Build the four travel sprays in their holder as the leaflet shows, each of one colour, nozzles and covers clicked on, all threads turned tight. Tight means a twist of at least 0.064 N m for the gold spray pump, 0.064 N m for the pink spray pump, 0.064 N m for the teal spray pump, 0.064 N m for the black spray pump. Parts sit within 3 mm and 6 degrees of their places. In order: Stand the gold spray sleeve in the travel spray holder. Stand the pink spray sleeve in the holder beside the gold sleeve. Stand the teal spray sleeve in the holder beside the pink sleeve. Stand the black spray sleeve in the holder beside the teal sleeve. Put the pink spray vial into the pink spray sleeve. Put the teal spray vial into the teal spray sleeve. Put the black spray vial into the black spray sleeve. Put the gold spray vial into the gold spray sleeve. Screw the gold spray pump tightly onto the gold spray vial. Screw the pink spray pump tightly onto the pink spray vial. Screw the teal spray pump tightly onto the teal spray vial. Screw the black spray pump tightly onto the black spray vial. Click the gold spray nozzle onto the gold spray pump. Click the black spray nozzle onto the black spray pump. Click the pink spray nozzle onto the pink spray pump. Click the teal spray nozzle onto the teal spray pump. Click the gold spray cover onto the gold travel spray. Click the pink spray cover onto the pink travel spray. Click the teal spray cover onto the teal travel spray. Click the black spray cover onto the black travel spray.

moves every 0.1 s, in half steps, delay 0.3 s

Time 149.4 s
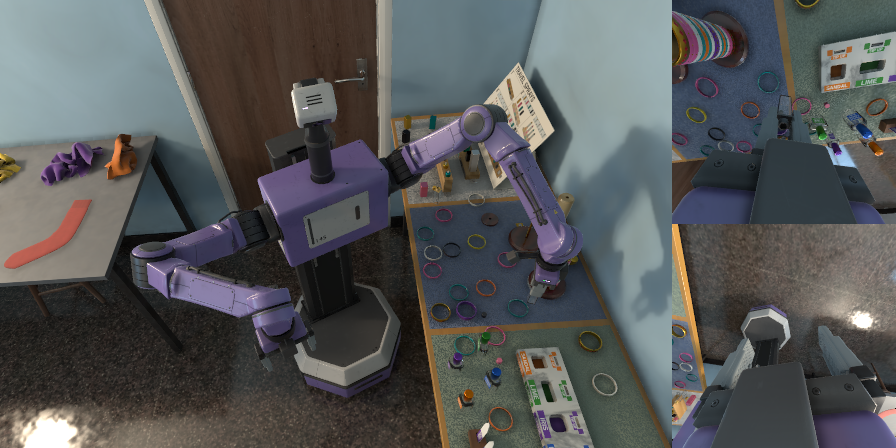C550 R458742358500600500410500457094e384700397 L615771411500600500468500405020e581684481

B439496567
R499498502 B434495572
L497496501 B433495573
B433495571
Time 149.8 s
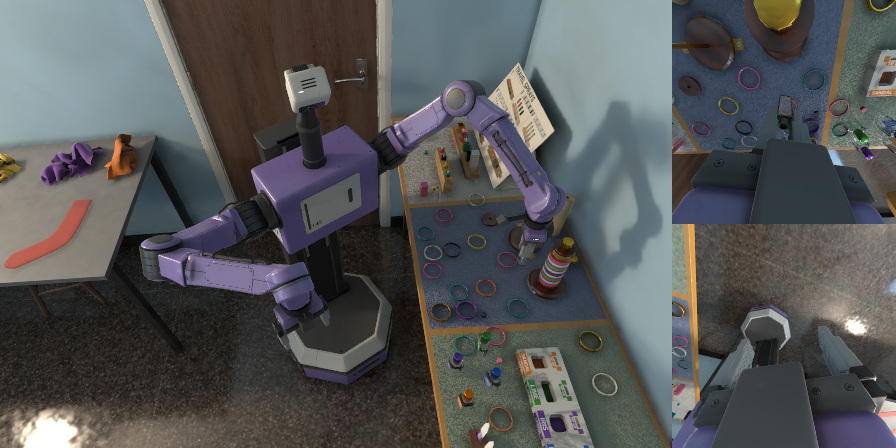C550 R467741374500600500416500445094e388700401 L616771448500600500481500402020e574684508

B436495567
B442496561
B451497551
L501502494 B461498539
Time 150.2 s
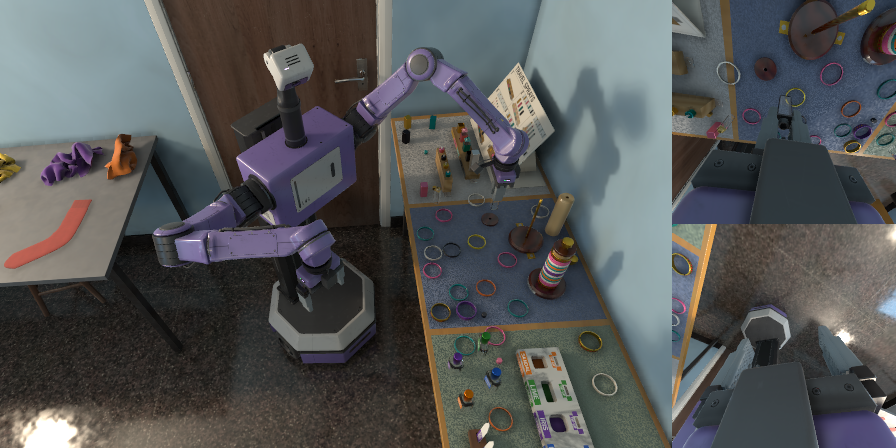C550 R477741400500600500429500429094e394700410 L607770503500600500501500400020e554684552

B473498527
R501504494 L503502493 B486499513
L504502491
hold
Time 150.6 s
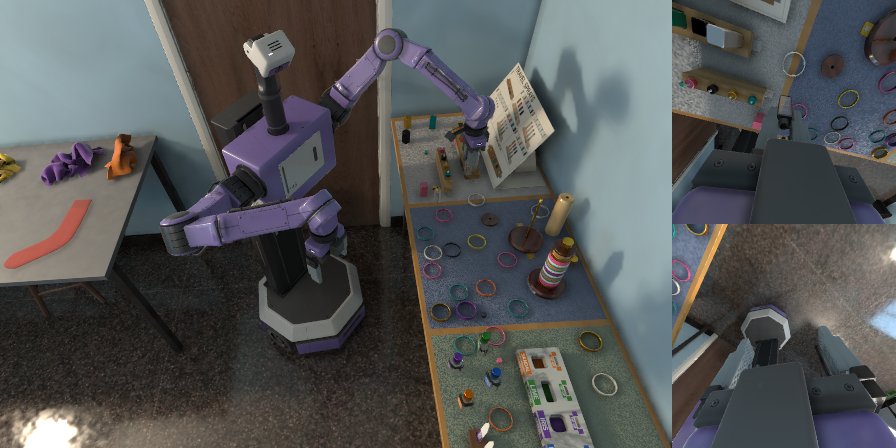C550 R479741420500600500441500419094e397700418 L593770541501600499516499401020e530684586

hold
hold
hold
hold
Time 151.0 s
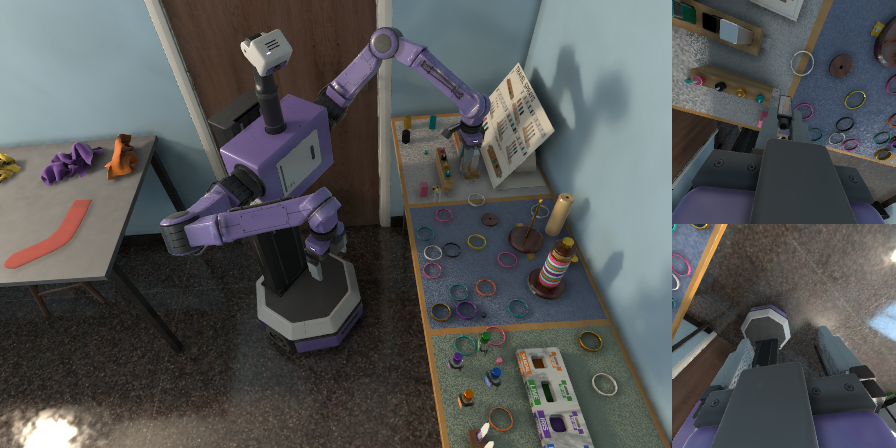C550 R479742419500600500441500419094e396700418 L593771540500600500517500401020e529684586

hold
hold
L500500500
hold
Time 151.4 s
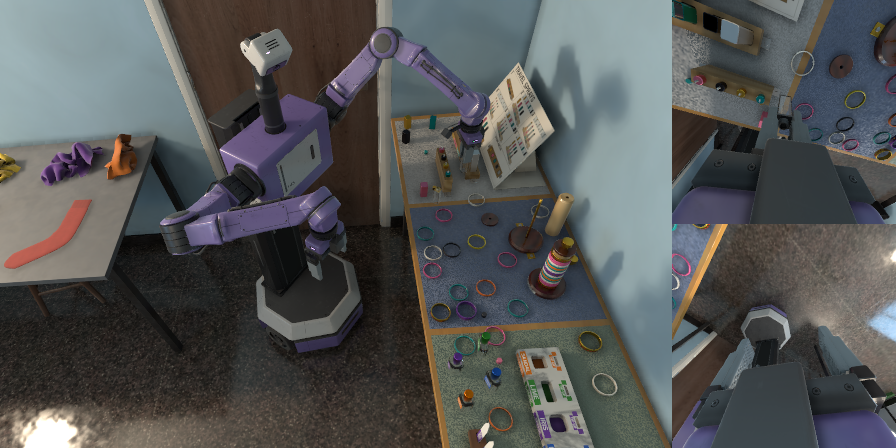C550 R479741420500600500441500419094e396700418 L592770541500600500517500401020e529684586

hold
hold
L507494514500502500500 B500500500
L513488533500504500500
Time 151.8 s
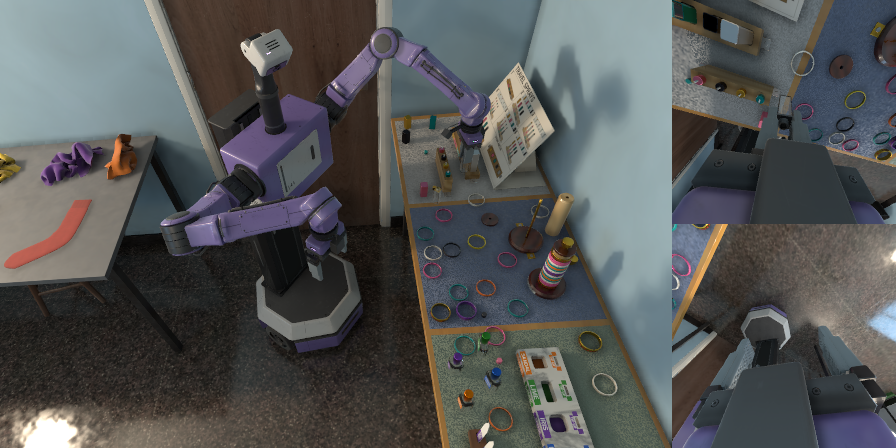C550 R479741420500600500441500419094e397700418 L592770541500600500517500401020e529684587

L527488568500506500500
L539492600500510500500
L551498626500512500500e507526570
L556500639502514501500e510534573
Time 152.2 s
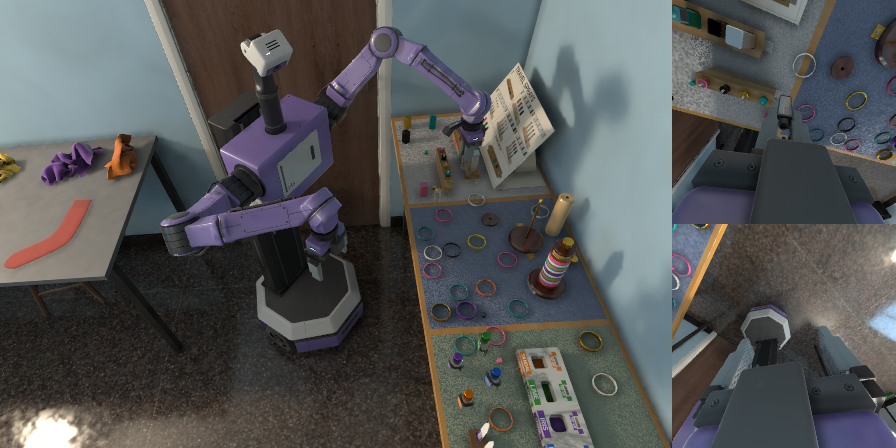C550 R479741420500600500441500419094e397700418 L594769544500600500515500401020e529684588

L557504642502514501500
L554510634502514501500
L544534612500512500500
L532560582501508498500
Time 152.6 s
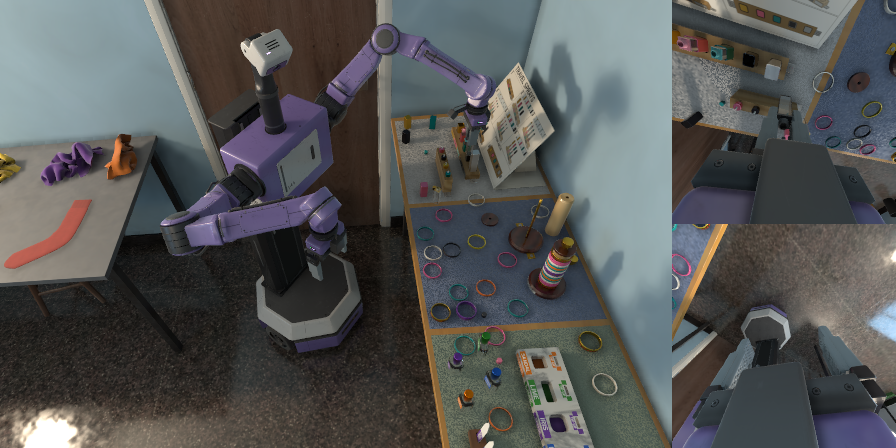C550 R479741420500600500441500419094e397700418 L602769564500600500509500400020e530687598

L519578549
L509580522e521536512
L504564506
L500544500500500500500
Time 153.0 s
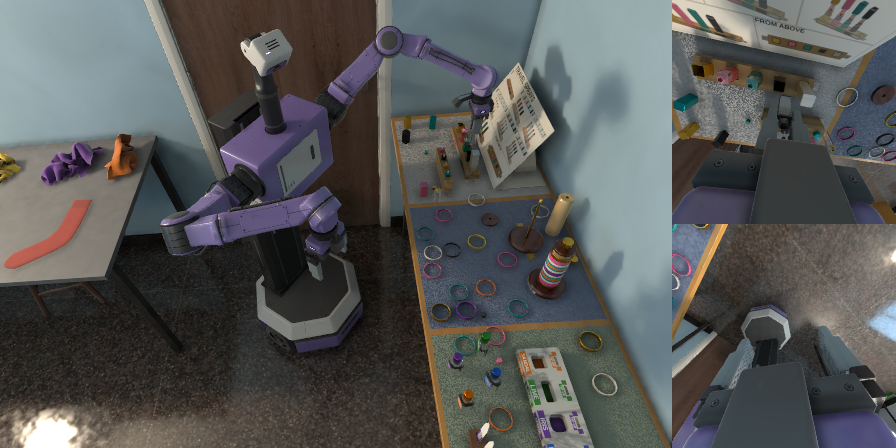C550 R479741420500600500441500419094e397700418 L609777583500600500502500400020e533696607

L499522497
L498510499
hold
hold
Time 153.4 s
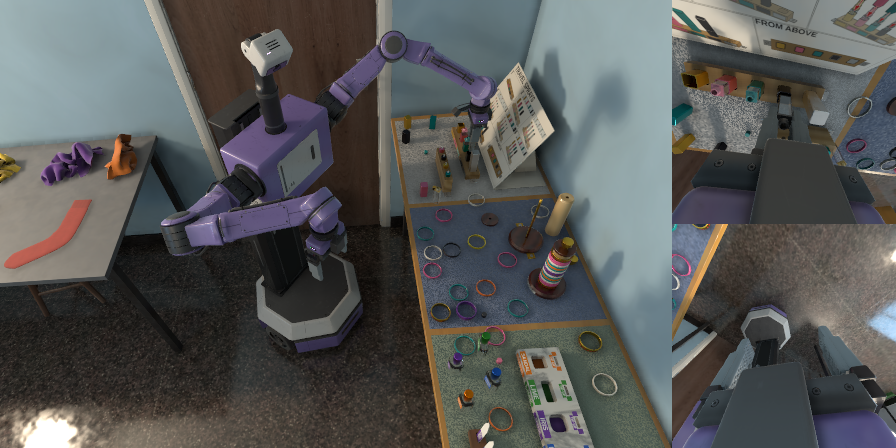C550 R479741420500600500441500419094e397700418 L610786584500600500502500400020e535700608

hold
L497502501502500501506
L497510501504500500500
L496524500
L498542499
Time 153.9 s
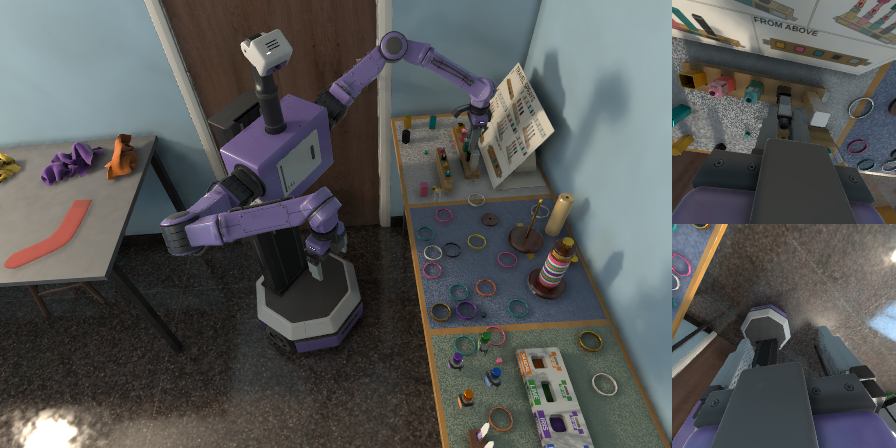C550 R479741420500600500441500419094e397700418 L610786584500600500502500400020e535700608

L500556500
L502566501
L499560502
L499548502
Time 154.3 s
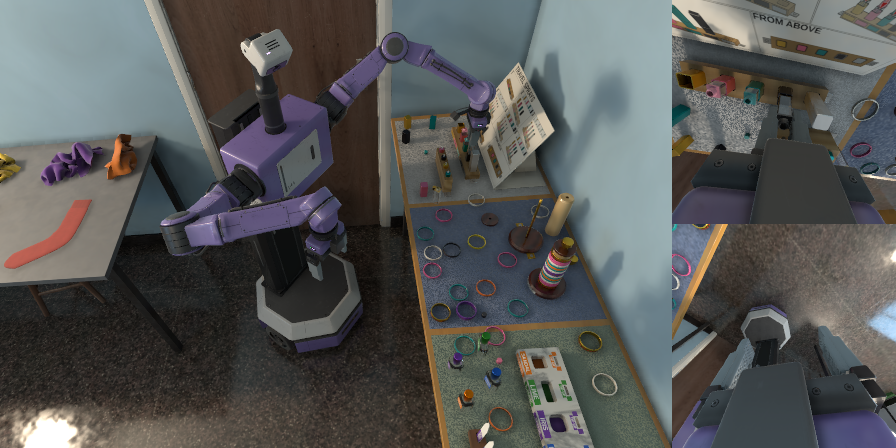C550 R479741420500600500441500419094e397700418 L609790584500600502502502400020e537701606

L498528499
hold
hold
hold
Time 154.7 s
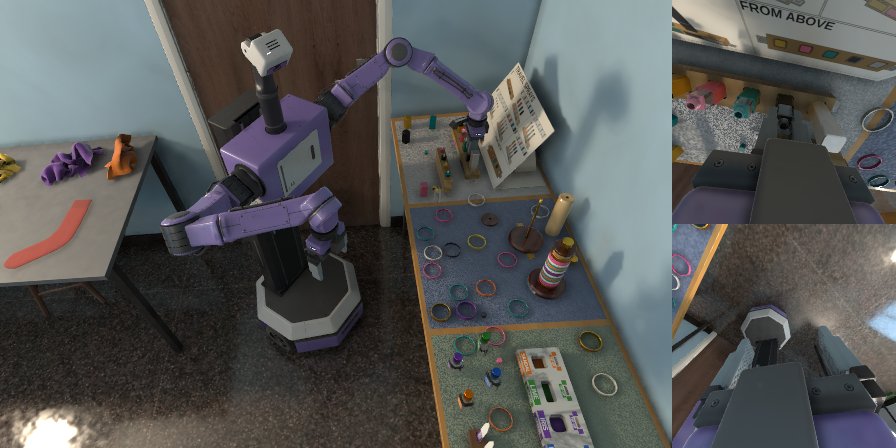C550 R480741420500600500441500419094e397700418 L609799584500600502502502400020e539704605

hold
L500500500499500502511
hold
hold
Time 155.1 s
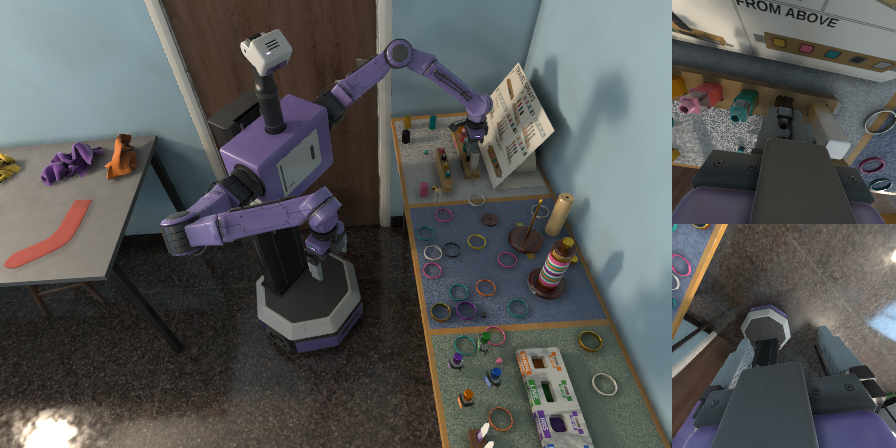C550 R479741420500600500441500419094e397700418 L609801584500600502502502400020e539705605

hold
L500496500
L500480500
L500458500
L498426499e479472512
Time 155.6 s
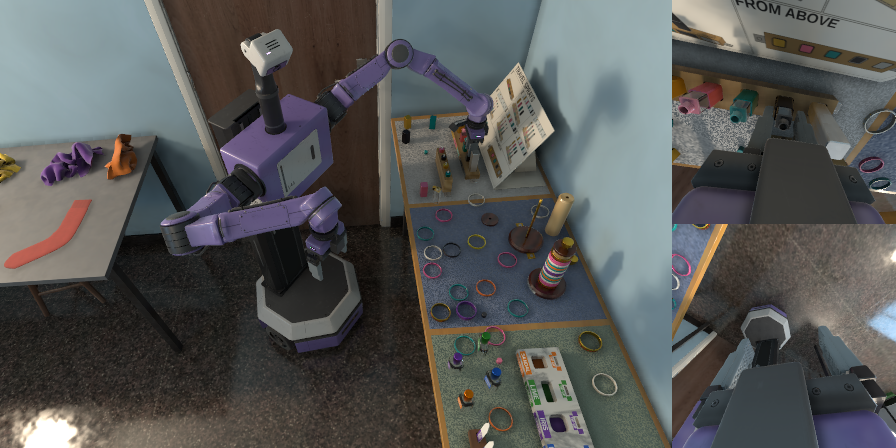C550 R479741420500600500441500419094e397700418 L609801584500600502502502400031e540705605

L494402493500502500500e472462513
L481398475500510500500
L462410453500520500506
L439442424500532500500
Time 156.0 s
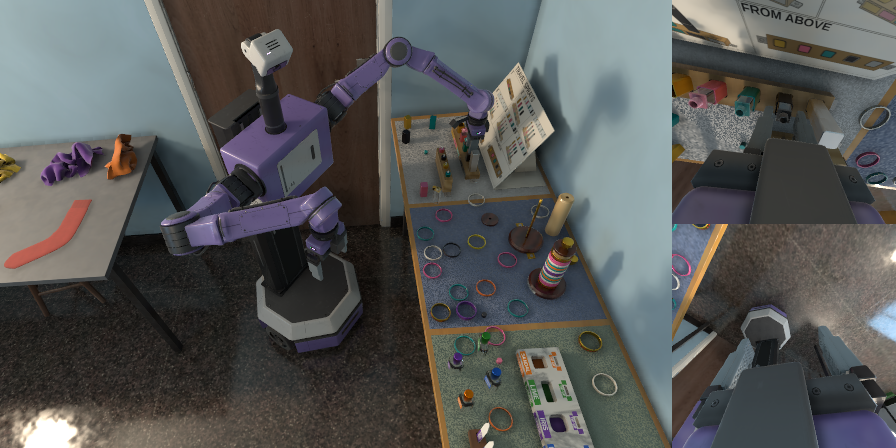C550 R480741420500600500441500419094e397700418 L609793584500600502502502400031e537701607

L421470401500540500500e469460494
L409492384499546502500e477468489
L405504378499548502500e485474484
L404526377499550502500e497482474
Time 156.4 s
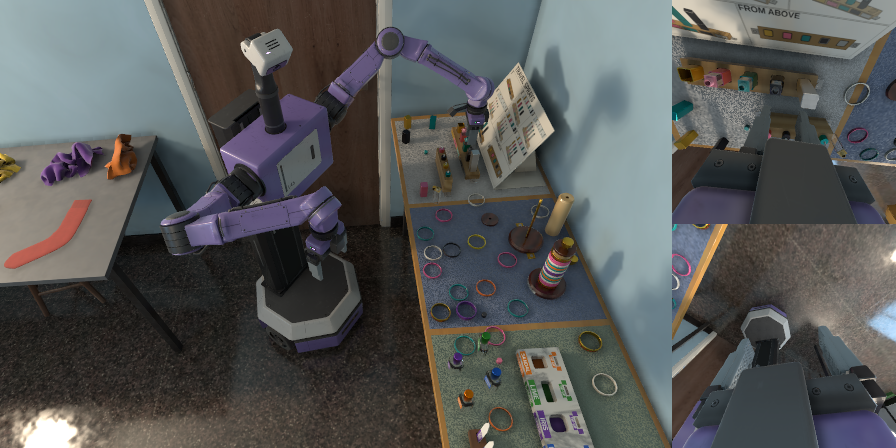C550 R479741420500600500441500419094e397700418 L603780575501600501490502401037e531693607

L403552379497550501500e511494463
L405572382497548501500e522504453
L413576390497546501500e528510445
L429562411497536501500e526510450
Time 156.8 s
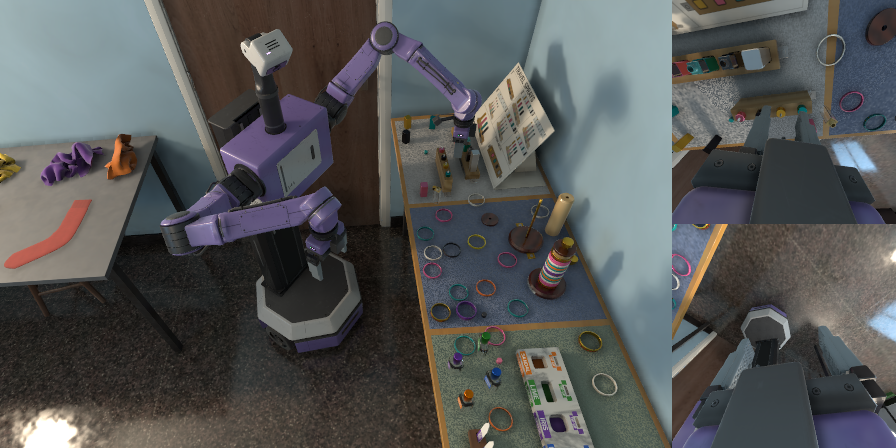C550 R479741420500600500441500419094e397700418 L589780558501600501466502406037e529689604

L450546437497526501500
L472526465497514501500
L487512485
hold
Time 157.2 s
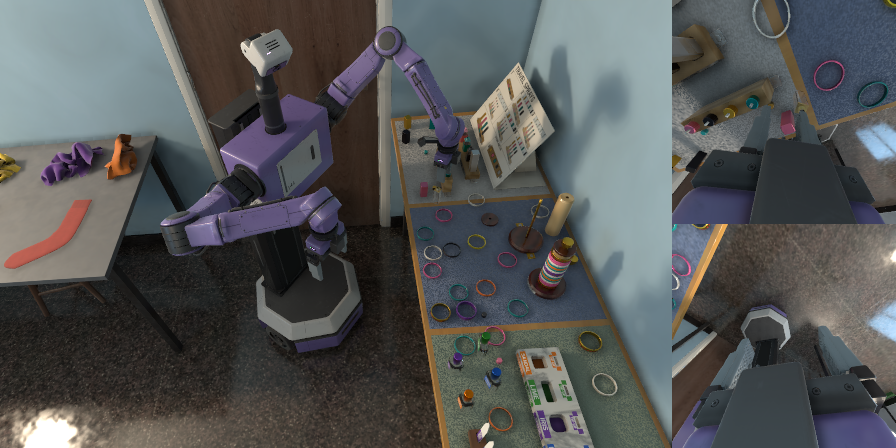C550 R479741420500600500441500419094e397700418 L574791540501600501443501418037e533690596

hold
hold
L500526500500504500500
L500550500500508500500
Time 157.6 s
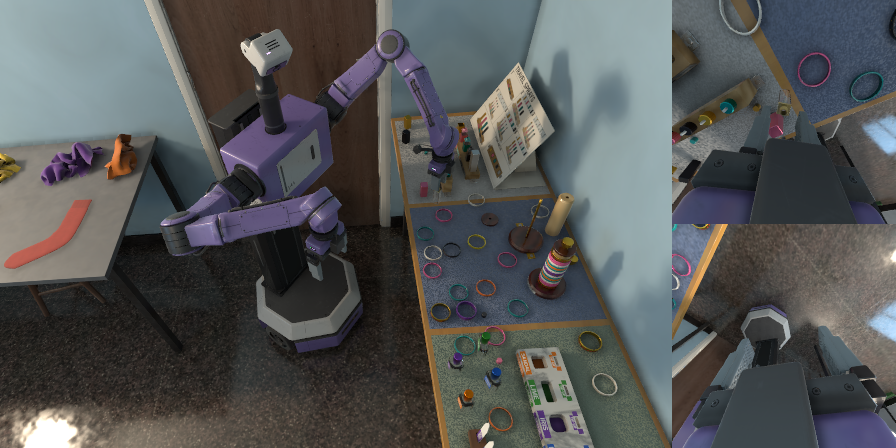C550 R479741420500600500441500419094e397700418 L571795535500600500438500422037e534691593

L500556500
L500542500
hold
L499508502500500500463
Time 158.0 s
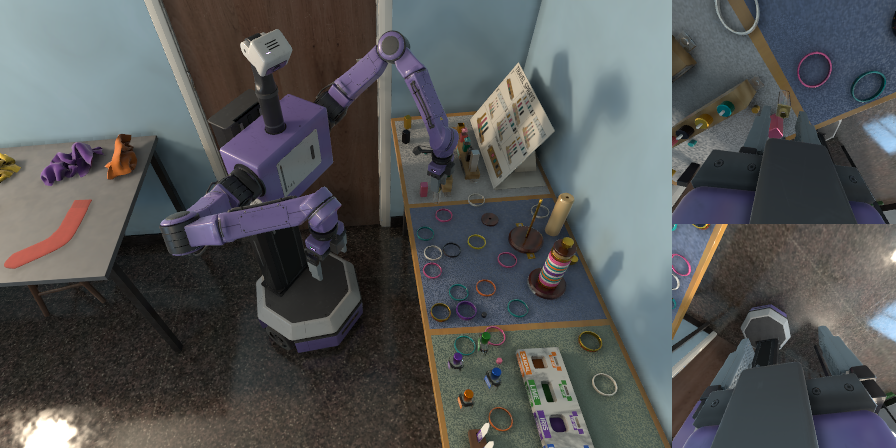C550 R479741420500600500441500419094e397700418 L571799535500600500436500423037e536693591

hold
L500500500
hold
L500496500
